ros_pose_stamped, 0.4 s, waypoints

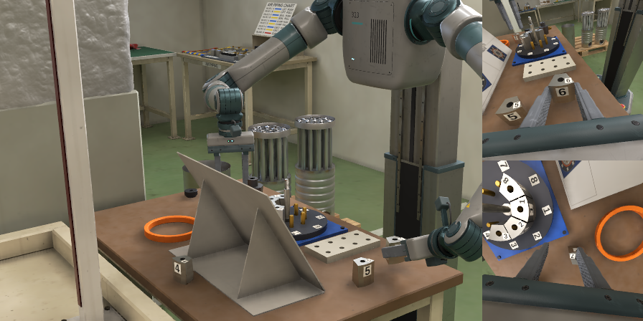R 563 -84 101, -1 0 -100, 87 -49 -1, 60. L 419 422 55, -15 -89 -44, -99 17 0, 49. Base. Camera 1532 1497 725, -51 -81 -28, -84 54 -3
right_pose: {position: {x: 0.5625, y: -0.0842, z: 0.1011}, orientation: {x: -0.865, y: -0.503, z: 0.002, w: 0.002}}
right_gripper: {position: 0.0602}
left_pose: {position: {x: 0.4191, y: 0.4215, z: 0.0554}, orientation: {x: 0.548, y: -0.647, z: 0.340, w: 0.406}}
left_gripper: {position: 0.0494}
base: {forward: 0.0000, left: 0.0000, turn_left: 0.000}

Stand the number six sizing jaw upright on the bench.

right_pose: {position: {x: 0.5701, y: -0.1021, z: 0.0957}, orientation: {x: -0.964, y: -0.266, z: 0.002, w: 0.000}}
left_pose: {position: {x: 0.4190, y: 0.4213, z: 0.0569}, orientation: {x: 0.548, y: -0.646, z: 0.341, w: 0.407}}
left_gripper: {position: 0.0394}
